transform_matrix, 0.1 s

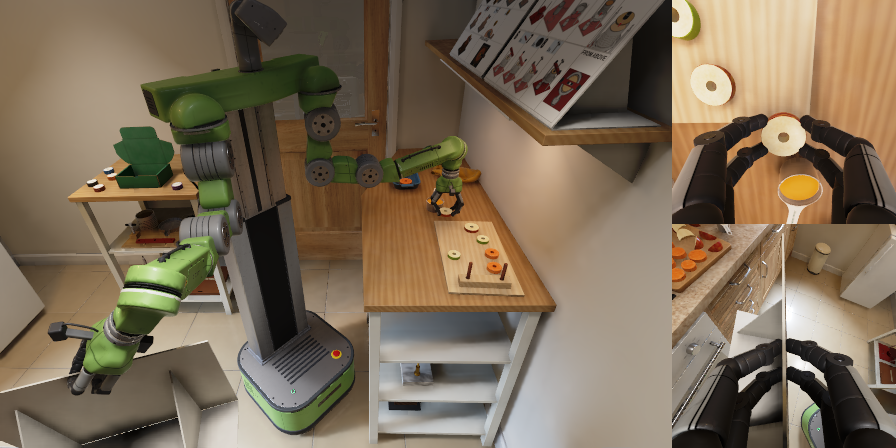R 363 -624 1123, -44 -53 -72, -87 45 20, 0, tips 18 -6 145, 18 7 145, -18 8 145, -18 -5 145. L 363 552 919, 0 0 -100, -79 -61 -1, 34, tips 18 25 146, 18 -26 146, -18 -26 146, -18 25 146. Base. Camera 947 -553 1662, -62 56 -55, 70 72 -5
right matrix: -0.223 -0.869 -0.443 0.363 -0.718 0.453 -0.528 -0.624 0.659 0.200 -0.725 1.123; gripper: 0.000; thumb: 0.018 -0.006 0.145; index: 0.018 0.007 0.145; middle: -0.018 0.008 0.145; ring: -0.018 -0.005 0.145
left matrix: 0.607 -0.795 0.003 0.363 -0.795 -0.607 0.004 0.552 -0.001 -0.005 -1.000 0.919; gripper: 0.034; thumb: 0.018 0.025 0.146; index: 0.018 -0.026 0.146; middle: -0.018 -0.026 0.146; ring: -0.018 0.025 0.146
base: 0.000 0.000 0.000

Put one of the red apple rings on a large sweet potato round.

right matrix: -0.222 -0.868 -0.443 0.362 -0.717 0.453 -0.529 -0.624 0.660 0.201 -0.724 1.124; thumb: 0.018 0.007 0.138; index: 0.017 -0.016 0.131; middle: -0.018 -0.015 0.131; ring: -0.019 0.012 0.137
left matrix: 0.606 -0.795 0.000 0.315 -0.795 -0.606 0.002 0.582 -0.001 -0.001 -1.000 0.931; gripper: 0.019; thumb: 0.018 0.016 0.144; index: 0.018 -0.015 0.142; middle: -0.018 -0.015 0.143; ring: -0.018 0.015 0.143
